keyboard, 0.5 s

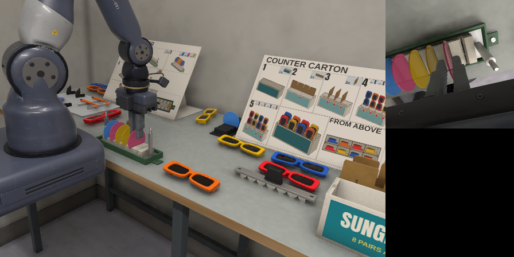R -138 316 787, 0 100 0, 80 0 -60, 12. Base. Camera 1180, 2 35 94, 100 -5 0

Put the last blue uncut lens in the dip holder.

> d22 r65 w19 i1 e7 l1
